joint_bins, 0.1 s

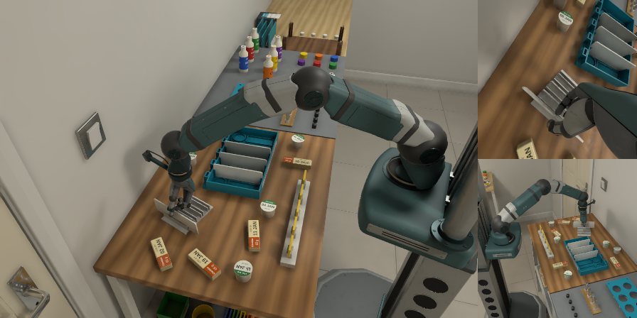R joints -30 56 66 58 127, 618 341 60, 7 60 -80, -10 -79 -60, 0, tips 16 38 123, 19 58 108, 6 44 74. Torso joints 667. Base. Camera 107 856 866, 37 -66 -65, -87 -49 -1

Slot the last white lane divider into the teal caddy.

128 129 128 127 128 0 128 128 128 128 128 128 128 128 128 128 128 128 128
